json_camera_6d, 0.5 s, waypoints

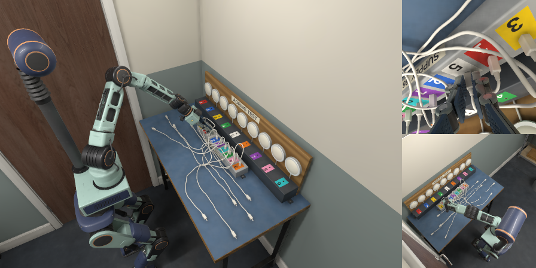R 56 -22 1449, 68 56 47, 5 -67 74, 11. Base. Camera 1024, -4 -75 -66
{"arm": {"position": [0.056, -0.022, 1.449], "rotation": [-0.729, 0.484, 0.484, 0.047, -0.670, 0.741], "gripper": 0.011}, "base": [0.000, 0.000, 0.000]}

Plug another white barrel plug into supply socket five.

{"arm": {"position": [0.057, -0.018, 1.453], "rotation": [-0.732, 0.483, 0.481, 0.048, -0.667, 0.743], "gripper": 0.000}, "base": [0.000, 0.000, 0.000]}
